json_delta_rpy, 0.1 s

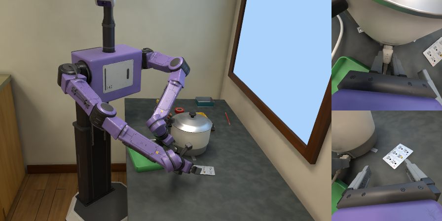R 625 18 47, -6 83 -56, 100 7 0, 94. L 472 56 44, 7 52 -85, 99 -12 1, 24. Base. Camera 1248 -929 877, -58 69 -44, 74 67 8

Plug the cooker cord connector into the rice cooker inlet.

{"left": {"position": {"x": -0.4, "y": 2.7, "z": -0.1}, "rotation": {"roll": 0.2, "pitch": 0.2, "yaw": -0.1}, "grip": 0.00}}
